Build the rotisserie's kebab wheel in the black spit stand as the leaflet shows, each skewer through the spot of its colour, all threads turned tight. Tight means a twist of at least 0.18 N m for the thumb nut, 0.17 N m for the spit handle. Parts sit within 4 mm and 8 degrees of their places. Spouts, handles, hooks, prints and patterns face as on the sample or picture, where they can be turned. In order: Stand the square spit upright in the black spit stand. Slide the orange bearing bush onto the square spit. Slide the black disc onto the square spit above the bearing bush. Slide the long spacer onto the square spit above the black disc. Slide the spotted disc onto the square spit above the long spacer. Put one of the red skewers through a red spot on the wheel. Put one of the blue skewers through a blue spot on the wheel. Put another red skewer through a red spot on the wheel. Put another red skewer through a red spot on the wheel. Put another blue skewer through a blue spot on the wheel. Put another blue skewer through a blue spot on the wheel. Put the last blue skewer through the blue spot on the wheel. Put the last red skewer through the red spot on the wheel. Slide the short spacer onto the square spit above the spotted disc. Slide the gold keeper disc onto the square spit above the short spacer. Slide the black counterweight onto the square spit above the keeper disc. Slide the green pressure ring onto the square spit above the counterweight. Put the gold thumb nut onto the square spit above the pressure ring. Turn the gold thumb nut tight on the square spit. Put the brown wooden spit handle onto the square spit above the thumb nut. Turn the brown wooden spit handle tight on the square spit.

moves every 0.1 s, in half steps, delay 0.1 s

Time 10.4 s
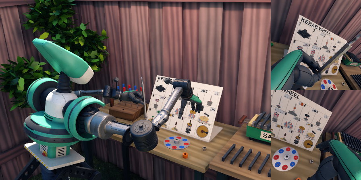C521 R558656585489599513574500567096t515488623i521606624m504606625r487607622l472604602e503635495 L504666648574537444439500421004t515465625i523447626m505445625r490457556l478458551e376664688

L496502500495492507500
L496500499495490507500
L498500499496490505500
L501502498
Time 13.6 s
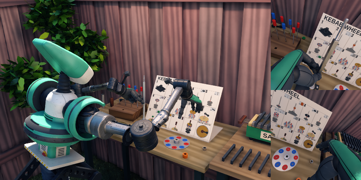C521 R558656585489599513574500567096t515488623i521606624m504606625r487607622l472604602e503635495 L503665648574564479492478403003t515464625i522446627m506446624r490457556l478458551e402658682

hold
hold
hold
Lt501498500i499497501m499503499
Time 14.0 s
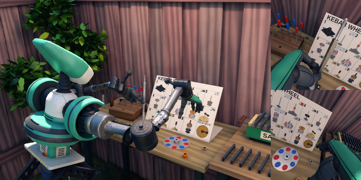C521 R558656585489599513574500567096t515488623i521606624m504606625r487607622l472604602e503635495 L503665648573565481495477403003t515464625i522446627m506446624r490457556l478458551e404658681

Lm499504498
Lm499505497
Li500501499m499506496
Lt501497499m499507496
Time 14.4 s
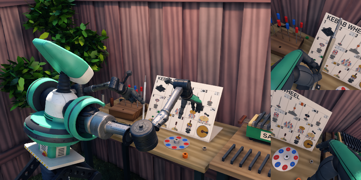C521 R558656585489599513574500567096t515488623i521606624m504606625r487607622l472604602e503635495 L503665648573565481495477403005t515466625i521443627m505448623r490457556l478458551e404658681

Li500499500
hold
hold
Lm500498502
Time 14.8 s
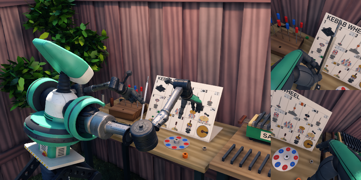C521 R558656585489599513574500567096t515488623i521606624m504606625r487607622l472604602e503635495 L503665648573565481495477403006t516466625i521442627m504449623r490457556l478458551e404658681

Lt500497500m501496503
Lm501495503
Lt500499500i499500500m500498501
Lm500501499
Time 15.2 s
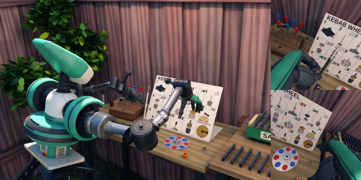C521 R558655585489599513574500567096t515488623i521606624m504606625r487607622l472604602e503635495 L503665648573565481495477403006t516464625i521441627m505445626r490457556l478458551e404658681

Lm499503498
Li500499500
hold
hold
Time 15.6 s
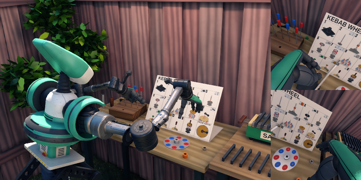C521 R558656585489599513574500567096t515488623i521606624m504606625r487607622l472604602e503635495 L503665648573565481495477403005t516464625i520440628m504448624r490457556l478458551e404658681

hold
L501500498
hold
hold
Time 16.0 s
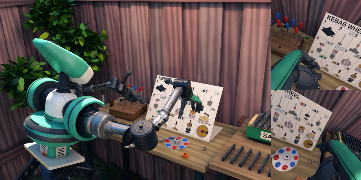C521 R558656585489599513574500567096t515488623i521606624m504606625r487607622l472604602e503635495 L503665648573565481495477403005t516464625i520440628m504448624r490457556l478458551e404658681

hold
hold
Lt500502500i500497500m501501499
Lt499513502i499485502m501507492r500500501
Lt499530502i498473501m502513474r500502502l500500501
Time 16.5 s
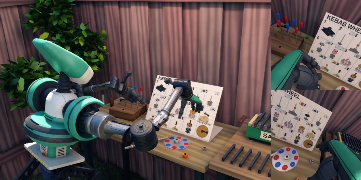C521 R558656585489599513574500567096t515488623i521606624m504606625r487607622l472604602e503635495 L503665648573565481495477403010t516467626i520435628m504450621r490457556l478458551e404658681

Lt500537500i496464497m502509460r500502506l501503503
Lt500532497i496474496m501502465r500503506l501502504
Lt500522495i497481495m500496478r500501507l501502507
hold
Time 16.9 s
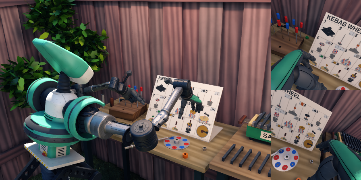C521 R558656585489599513574500567096t515488623i521606624m504606625r487607622l472604602e503635495 L503665648573565481495477403063t515507625i516399625m506458578r490460563l479461555e404658681

Lr500499503
hold
Lt500501500r500500501l500500501
B500495500
B500484500
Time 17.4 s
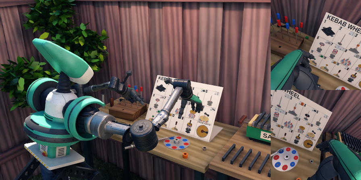C521 R558655585489599513574500567096t515488623i521606624m504606625r487607622l472604602e503635495 L503665648573565481495477403072t515513623i515394624m506457575r490460566l479461559e404658681

B500470500
L505500493501500503500 B500458500
B500451500
R504502495502500501500 B500448500
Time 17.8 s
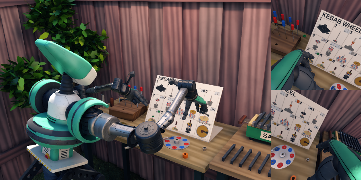C521 R567655575489599512574500567096t515488623i521606624m504606625r487607622l472604602e513635483 L511665639573566481495477403072t515513623i515394624m506457575r490460566l479461559e415658669

L500498500 B500450501
B500456501
B500465500
B500477500
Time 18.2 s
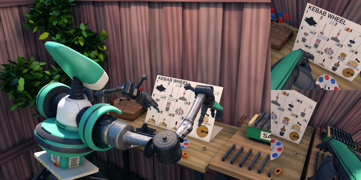C521 R581656560488598513574500567096t515488623i521606624m504606625r487607622l472604602e526635469 L525665624573566481496478403072t515513623i515394624m506457575r490460566l479461559e427658656

hold
hold
hold
hold
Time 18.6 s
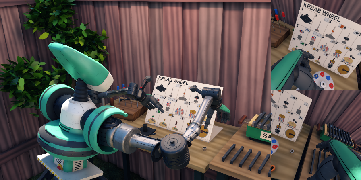C521 R583656558489598513574500567096t515488623i521606624m504606625r487607622l472604602e527635468 L527665621573566481496477403072t515513623i515394624m506457575r490460566l479461559e429658654

hold
hold
hold
hold
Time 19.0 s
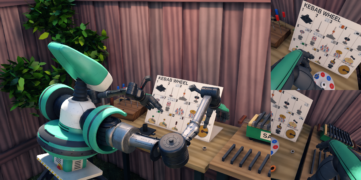C521 R584656558489598513574500567096t515488623i521606624m504606625r487607622l472604602e528635468 L528665621573566481495477403072t515513623i515394624m506457575r490460566l479461559e429658654

hold
hold
L501500498499500502500t500497501i500501500
L494510498501498509500t500489502i500506502
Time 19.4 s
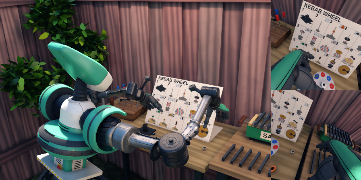C521 R583656558489598513574500567096t515488623i521606624m504606625r487607622l472604602e528635468 L527665621573566481496477403072t515512623i515394624m506457575r490460566l479461559e429658654

L491520496501496520500t500484502i500511502
L486532492502496529500t500486500i500515501
L485540490502494535500t500490500i500512500
L483544489502494539500t500491499i500510499
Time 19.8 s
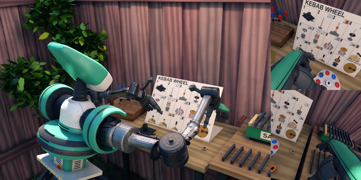C521 R583656558489599513574500567096t515488623i521606624m504606625r487607622l472604602e528635468 L525671620562576484502478402048t515496625i515409626m506457575r490460566l479461559e433657651

L485544490501494541500t500488500i500511500e534478483
L485544490502494539500t500487500i500512500e533462487
L484544492502492539500t500489500i500512500e531454486
L484544492502494539500t500499500i500502500e532454483
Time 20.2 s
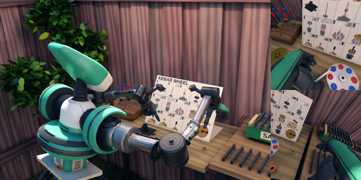C521 R583656558489599513574500567096t515488623i521606624m504606625r487607622l472604602e528635468 L521681619539591487512481403028t515483625i515422625m506457575r490460566l479461559e440651648

L484544492502494539500t500493499i500509499m500500498r500500498l500499499e532456478
L485546490502494539500t500499500i500504500m500500499r500499500l501500500e534462472
L485544490502494539500t500497500r500500501e536464469
L484546492502494539500t500494499i500506499r500499500e537470465
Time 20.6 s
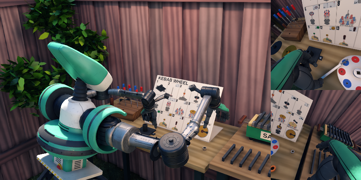C521 R583655558489599513574500567096t515488623i521606624m504606625r487607622l472604602e527635468 L517691617512599490522488403020t515478624i515429625m506457573r490460566l479461559e447643643

L486546492502492539500t500499500i499500500m500500501r500501500e537476459
L486546492500492539500t500495499i500505499m500499500r500500499e538488452
L487546490501494537500t500503501i500497501m500499501r500500501e534504451
L490544494502496529500e527514457
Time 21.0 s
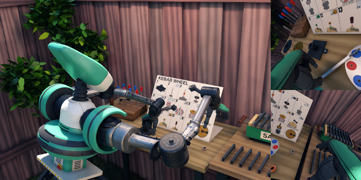C521 R583655558489599513574500567096t515488623i521606624m504606625r487607622l472604602e528635468 L513701616485598491530496405015t515474624i515432625m506457573r490460566l479461559e455640633

L493540495501498520500m500500501e519518469
L496524499501498509500t500501500e511512483
hold
L500500500500500500500
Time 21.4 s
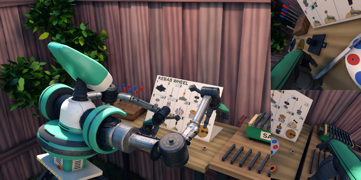C521 R583656558489598513574500567096t515488623i521606624m504606625r487607622l472604602e528635468 L511708615473596492532501405019t515477625i515429626m506456574r490460567l479461559e457643629

hold
hold
L500520500t500497500i500504500
L502538501t500495500i500506500e501534492
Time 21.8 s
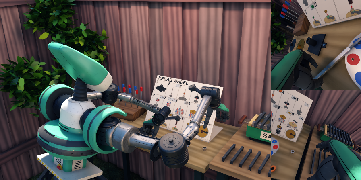C521 R583656558489598513574500567096t515488623i521606624m504606625r487607622l472604602e528635468 L511709615473596491531500405019t515477624i515430626m506456574r490460567l479461559e457643629

L500532500502500501500t500495500i500506500
L500512500t500495500i500506500
Lt500495500i500507500
Lt500495500i500508499
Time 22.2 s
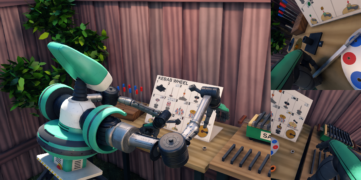C521 R583655558489598513574500567096t515488623i521606624m504606625r487607622l472604602e527635468 L511713615472596492531502405010t515471625i515435626m506456574r490460567l479461559e457647627

Lt500495500i501509499
Lt500495500i501509499
Lt501495500
Lt500494500i500501500
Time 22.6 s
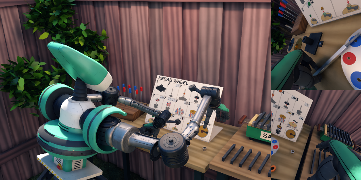C521 R583656558489598513574500567096t515488623i521606624m504606625r487607622l472604602e527635468 L511713615472596492532502405001t515466625i516442626m506456574r490460567l479461559e457647627

Lt500498499i500503499r500500499
Lt502487496i503515495m500500498r500500498l500500499
Lt503476490i505527488m500500497r500500497l500500498
Lt504469485i507535481m500500497r500500497l500500497
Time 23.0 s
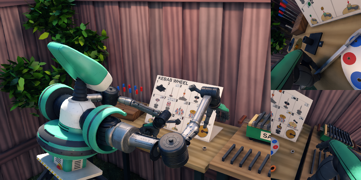C521 R583656558489598513574500567096t515488623i521606624m504606625r487607622l472604602e527635468 L511713615472596493532502405000t515463624i516444626m506456573r490460565l479461558e457647627

Lm500500497r500500497
Lt504469485m500500497r500500497l501499497
Lm500500497r500500497
Lm500500497r500500497l501499498
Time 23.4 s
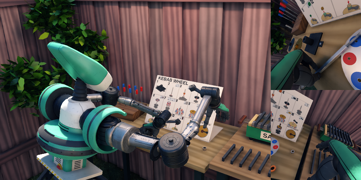C521 R583655558489598513574500567096t515488623i521606624m504606625r487607622l472604602e527635468 L511713615472596493532502405000t515462624i516444626m506456568r490460560l479460554e457647627

Lm500500497r500500497l500500498
hold
Lm500500497r500499497l500500498
hold
L501502498
L500488500500502496500m500499498r499499499l500499499
L502474501499504491500
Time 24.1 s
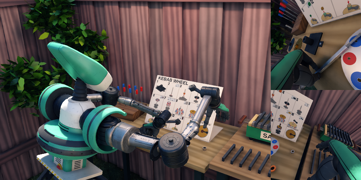C521 R583656558489598513574500567096t515488623i521606624m504606625r487607622l472604602e527635468 L511713615473596493531502405000t515462624i516444626m506456564r490459557l479460552e457647628

L504456506496508481500
L506448507496514473500t504476489i505528486m500500499r500498499l500499499e472454549
L504444506496516466500t504475489e466442553
L505444504494516466500t505472487i506531484l500499500e461446551
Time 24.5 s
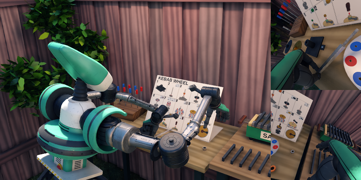C521 R583656558489598513574500567096t515488623i521606624m504606625r487607622l472604602e528635468 L513704616487599492524496403000t514463624i517444626m506455563r490457556l478459551e452638637

L507446505493516467500t506469484i507534481
L508446507493516467500
L508448507494516466500i507533481
L508448507494516466500t506469485
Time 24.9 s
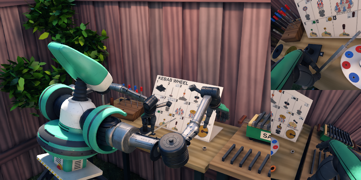C521 R583656558489598513574500567096t515488623i521606624m504606625r487607622l472604602e528635468 L515694617510599488510487401000t514463624i516445626m506455562r490457556l478458551e443632647

L506452507494516466500
L506454507494516466500
L508454507494516466500
L508456507494516466500
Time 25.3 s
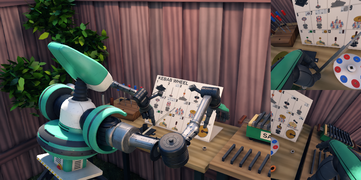C521 R583656558489598513574500567096t515488623i521606624m504606625r487607622l472604602e528635468 L517684618533593481494482402000t514463624i516445626m506455562r490457556l478458551e432630654

L508458507494516466500
L507462509494516466500
L507464509494516466500
L508468507494516466500
